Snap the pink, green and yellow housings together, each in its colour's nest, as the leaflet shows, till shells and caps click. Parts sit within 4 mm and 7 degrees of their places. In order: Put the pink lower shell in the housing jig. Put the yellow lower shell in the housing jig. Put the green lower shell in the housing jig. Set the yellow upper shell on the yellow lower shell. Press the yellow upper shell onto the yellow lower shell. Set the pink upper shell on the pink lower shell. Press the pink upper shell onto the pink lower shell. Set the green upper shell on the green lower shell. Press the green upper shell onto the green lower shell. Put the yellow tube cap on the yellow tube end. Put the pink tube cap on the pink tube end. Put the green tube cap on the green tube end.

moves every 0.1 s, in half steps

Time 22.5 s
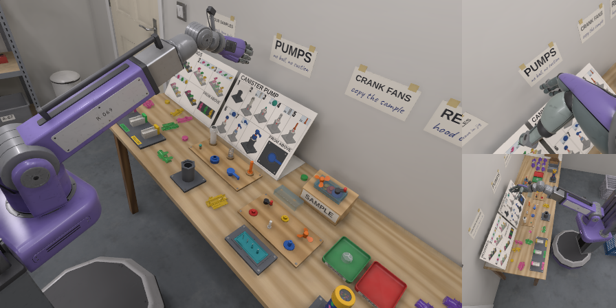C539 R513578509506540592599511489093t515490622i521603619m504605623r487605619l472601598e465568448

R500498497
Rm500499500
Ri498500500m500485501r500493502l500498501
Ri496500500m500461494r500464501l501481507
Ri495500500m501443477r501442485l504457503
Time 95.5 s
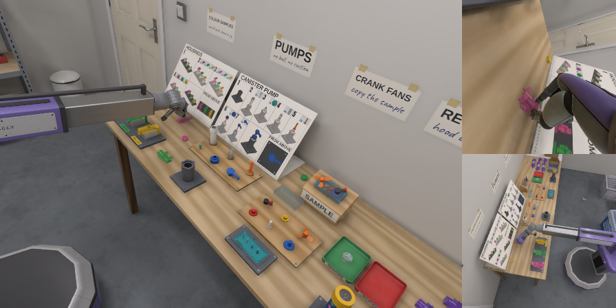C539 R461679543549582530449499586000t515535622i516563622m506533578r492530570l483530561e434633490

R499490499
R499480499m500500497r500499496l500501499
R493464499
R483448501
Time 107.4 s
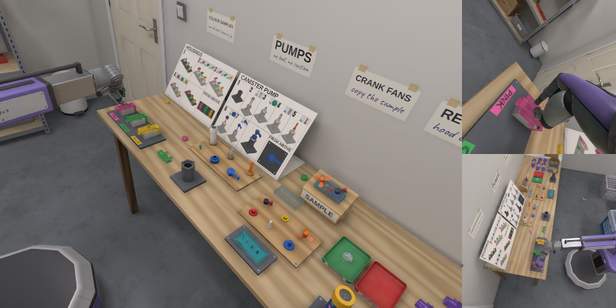C539 R384667542525595521436500576000t512540620i516561622m506537586r491531578l482532570e378617493

R503492503t503495502i500496499
R501486501i500497500
R501486501i500503501
R501492499i499503501
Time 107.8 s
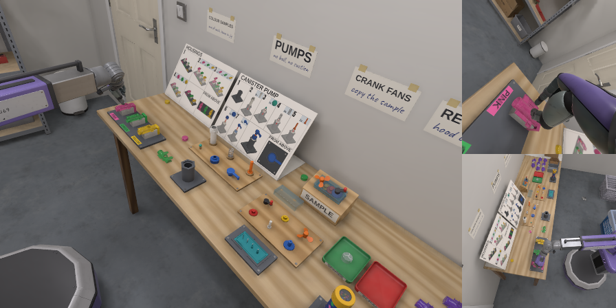C539 R384665543524595520435500576000t515536622i516560622m506537587r491531578l482532570e379615493

Ri500499500
Ri500496499
Ri501495499
hold
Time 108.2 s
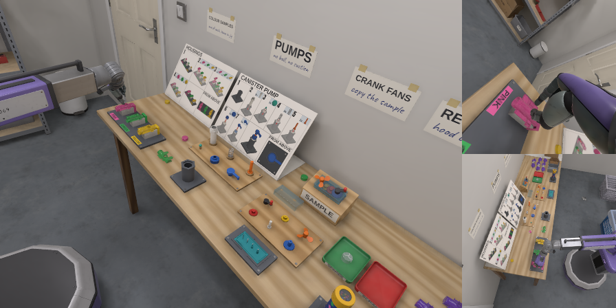C539 R385665543524595520435500576000t515536622i516558621m506537587r491531578l482532570e379615493

hold
Ri500498499
Ri500498499
Ri500499500
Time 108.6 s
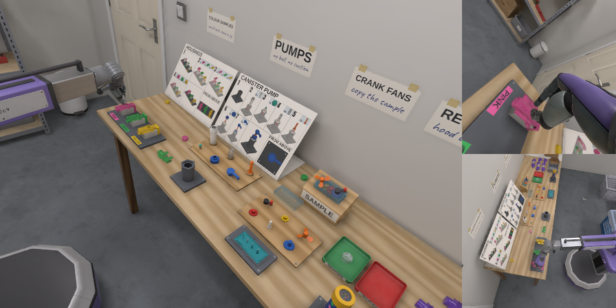C539 R385665543524595520435500576000t515535622i517555620m506537587r491531578l482532570e379615493

Ri498509502
hold
Ri499503500
Ri500496499
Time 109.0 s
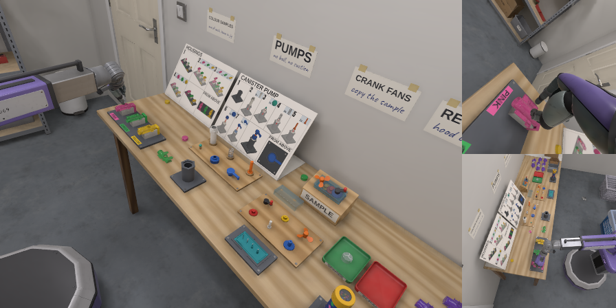C539 R385665543524595520435500576000t515536622i516561622m506537587r491531578l482532570e379615493

Ri500499500
Ri499504501
Ri499504501
Ri500498500
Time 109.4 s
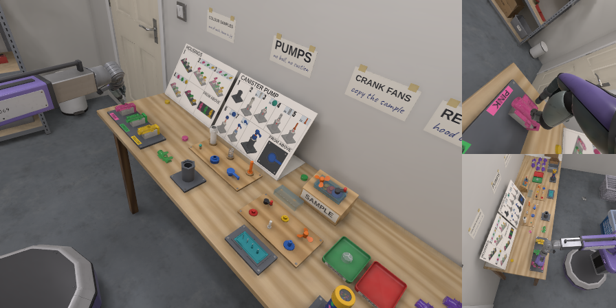C539 R385665543524595520435500576000t515535622i516563622m506537587r491531578l482532570e379615493

Ri500496499
Ri501495499
hold
Ri499504501
R504490493500502500500i499502500
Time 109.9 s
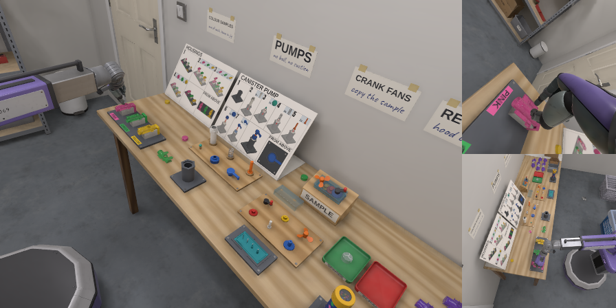C539 R385665543524595520435500576000t515535622i516559622m506537587r491531578l482532570e379615493

R512474484499508501500i500498500
R525464469500518503500i500498500
R541468451500530503500i499503501
R552476436500538503500t500495500i499506501
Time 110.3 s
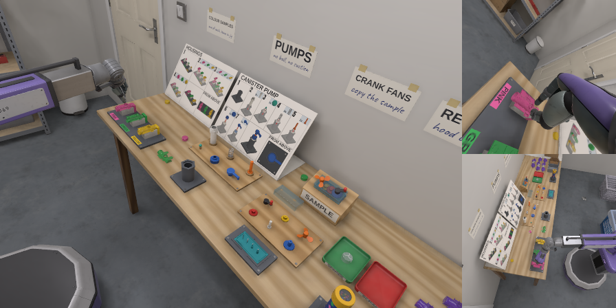C539 R389659537524595517445499583000t515535622i516560622m506537587r491531578l482532570e380611487

R556482432500540503500t500492500i499508501
R555486433500540503500t500491500i499508501
R556490435500540503500
R556492435499538501500
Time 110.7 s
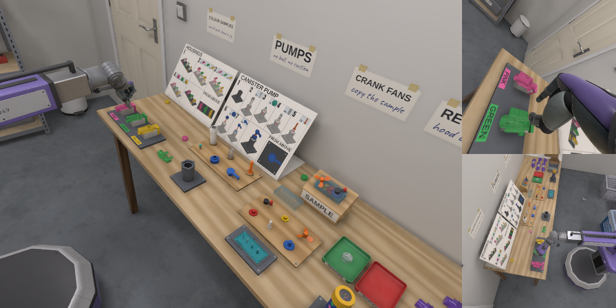C539 R401657524526596510471498596011t515527622i515569623m506537587r491531578l482532570e383609474

R556494435499540501500
R555498433499540501500
R556500432499540501500
R557500433499540501500
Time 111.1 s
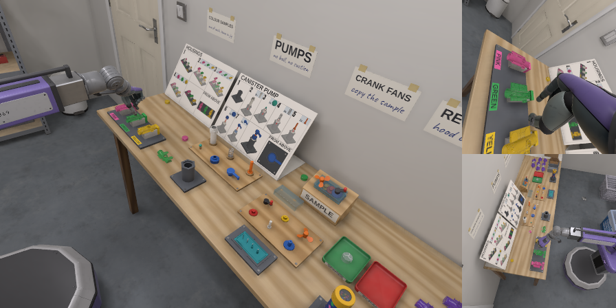C539 R412656510525597503498498600012t515526622i515570623m506537587r491531578l482532570e386608464

R557502433499540501500
R556504435499540501500
R556506435499540501500
R556508435499540501500
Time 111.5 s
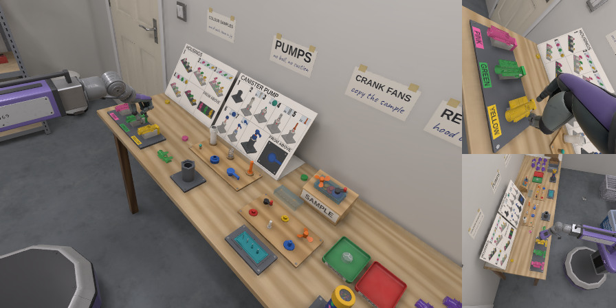C539 R424657496523597495527498596012t515526622i515570623m506537587r491531578l482532570e389608455

R557510433499540501500
R557512433499540501500
R557514433499540501500
R557518433499540501500
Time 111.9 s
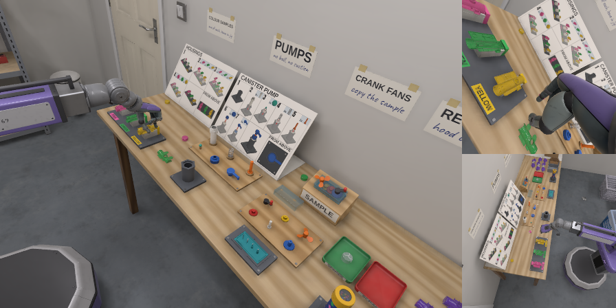C539 R436660483519598489552499585012t515526622i515570623m506537587r491531578l482532570e394610448

R557520433499540501500
R551520441499536501500
R543518450499530501500
R531514466499520501500
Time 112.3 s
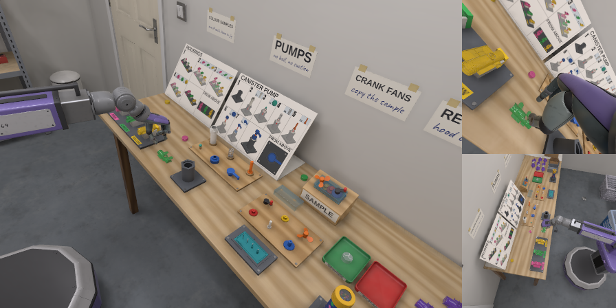C539 R446664471514598485572500569012t515526622i515570623m506537587r491531578l482532570e400613443

R515506484500510500500
hold
R499498499499500499500
hold
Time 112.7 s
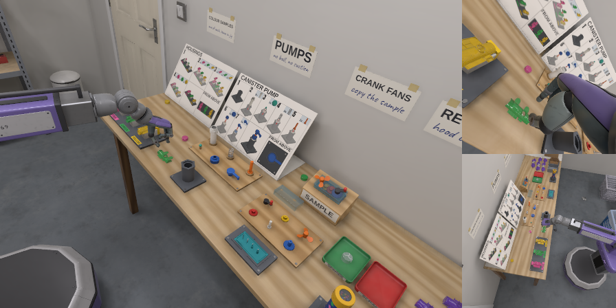C539 R448665468513598485575501566012t515526622i515570623m506537587r491531578l482532570e401614443

R500502500
R503524497500504500500
R507548493500508497500
R507558490
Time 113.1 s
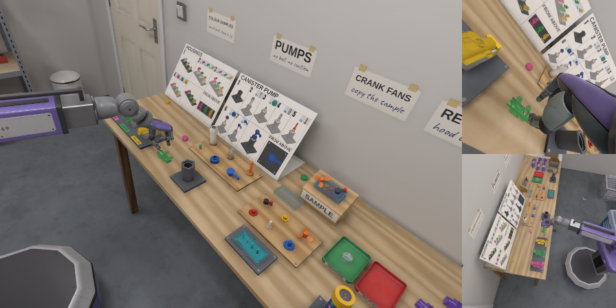C539 R449669468513598484577500564012t515526622i515570623m506537587r491531578l482532570e401618443

R505550491499504499500
R504536493500502500500
R503524494
R501514496
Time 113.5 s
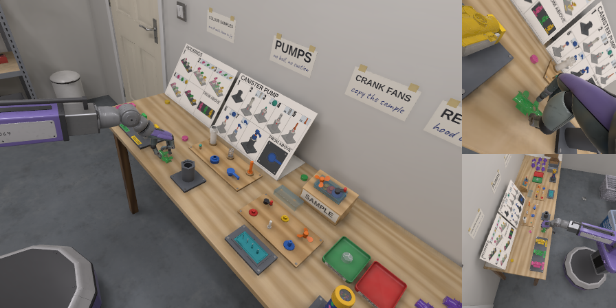C539 R450678466513598484578500563012t515526622i515570623m506537587r491531578l482532570e402625442

R500508497
hold
hold
hold
Rt501504500i501494499
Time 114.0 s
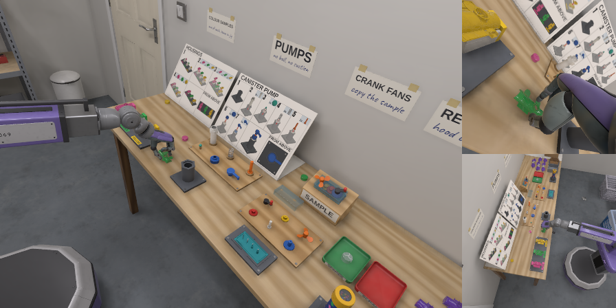C539 R450679466513598484578500563012t515526622i515569623m506537587r491531578l482532570e402626442

Rt500505500i501493499
Rt500505500
Rt500504500i500501500
Rt500504500
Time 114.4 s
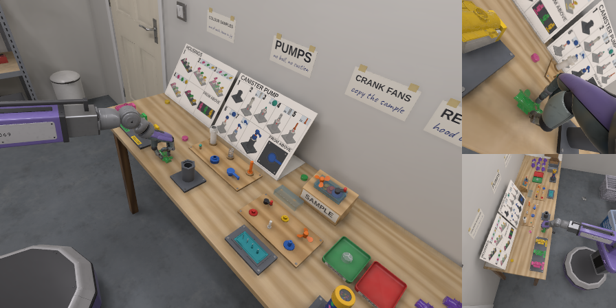C539 R450679466513598484578500563004t515532622i516564622m506537587r491531578l482532570e402626442

Rt500504500
Rt500504500i499506501
Rt500504500
Rt500501499i500502500
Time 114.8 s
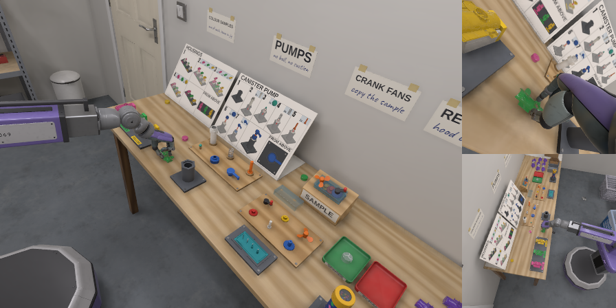C539 R450679466513598484578500563002t515536622i515570623m506537587r491531578l482532570e402626442

Rt501506498i501492499m500499498r500499497l501500499
Rt500501500i500495499m500499500r500500499l500500501
Rt500498501i500499500
Rt500501499i500499500m500500499l500500501
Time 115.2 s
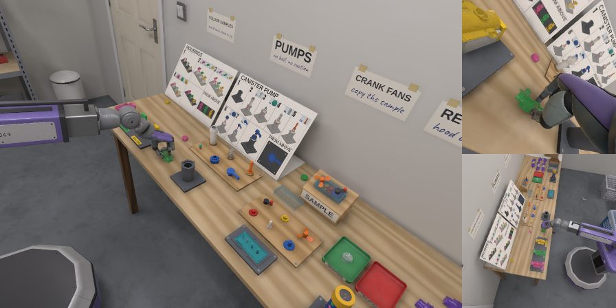C539 R450679466513598484578500563000t515536622i515567623m506536587r491531578l482532570e402626442

Rt501506497i501496499m500498496r500499496l501500497
Rt501505498i501495499m500498496l502499496
Rt500505499i501494499m500498496r500499496
Rt500504499m500498496r500499496l501499496
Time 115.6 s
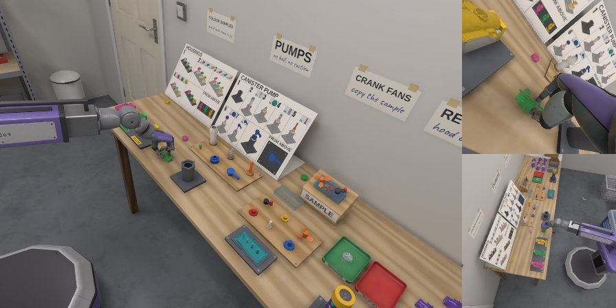C539 R450679466513598484578500563000t515537621i516565622m506534582r491530574l483531566e402626442

Rm501498496r500499496l501499496
Ri500496499m501499496r500499496
R500498500m500499496r500499496l501500497
R500488500
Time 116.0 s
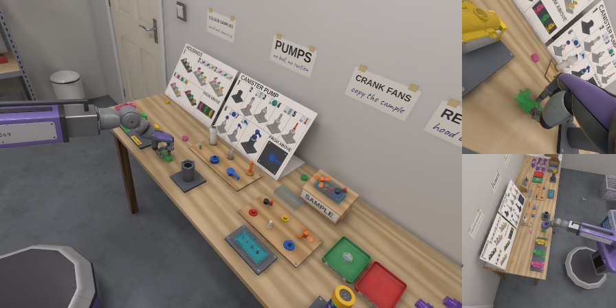C539 R450679466513598484578500563000t515537621i515565622m507532577r492529570l483530561e402626442

R500476500m500500497r500499496
R496460502500496500500m500500497r500500496l500501499
R492448509500490500500
R483448519500480500500m500500497
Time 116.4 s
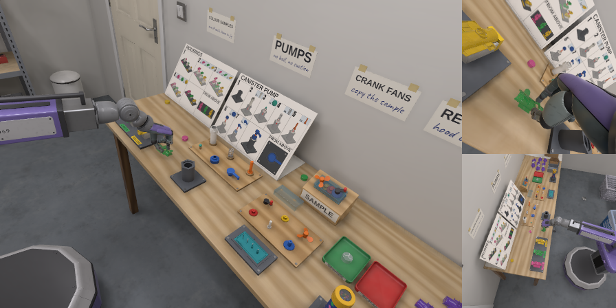C539 R449670468514598484575500566000t515537621i515566622m507532574r492529567l483531559e402620442

R475456528500470500500
R469466531501462501500r500500497
R468468533501460501500
R468472533501460501500
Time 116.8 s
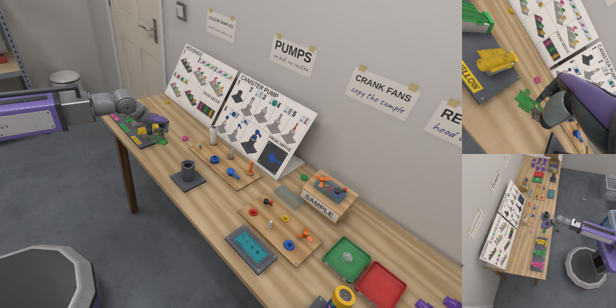C539 R443663474517598488555500583000t515537621i515566622m507533573r492529566l483531559e400614442

R466474534501462501500
R466476534501462501500
R466478534501460501500
R465480536501460501500
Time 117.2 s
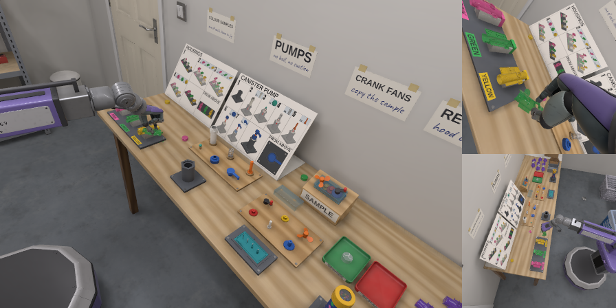C539 R436659482520598494530500595000t515537621i515566622m507533573r492529566l483531559e399610444

R464484537503460503500
R462488539503460503500
R462490539501462501500
R461494540501462501500
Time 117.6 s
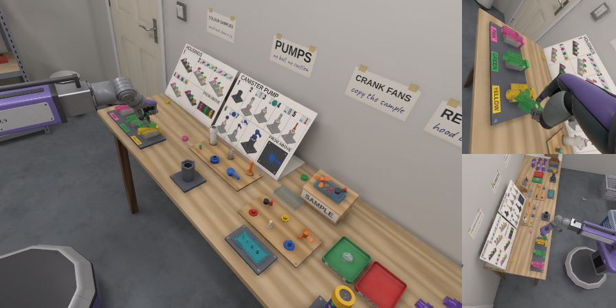C539 R428656490520598500503500600000t515537621i515566622m507533573r492529566l483531559e400608448

R460498542501460501500
R457500545501460501500
R457502545501460501500
R457506545501462501500
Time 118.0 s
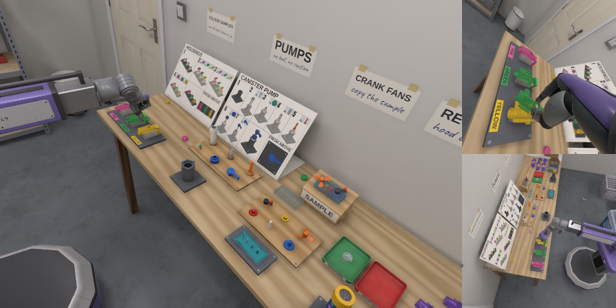C539 R420656499519598506475499597000t515537621i515566622m507533573r492529566l483531559e400608455

R456508546500462500500
R453510546500460500500
R453510546501460501500
R461510537501468501500
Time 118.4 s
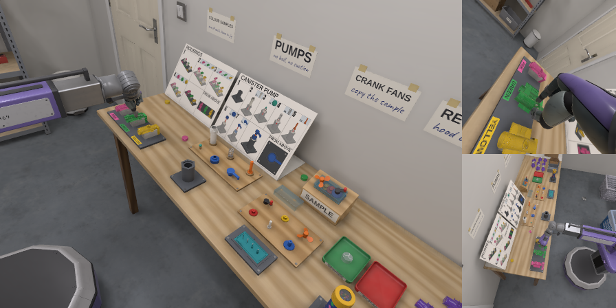C539 R410659509517598511450499586000t515537621i515566622m507533573r492529566l483531559e399609464

R469506529501476501500
R484502515500486500500
R493500505500494500500
hold
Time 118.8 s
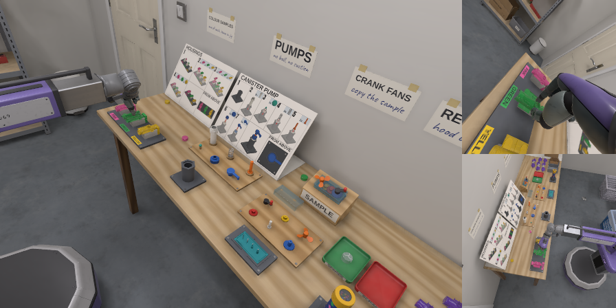C539 R407660512516598513442499582000t515537621i515566622m507533573r492529566l483531559e399610469

hold
hold
R503506524499498501500
R504514547
R504518547499498501500
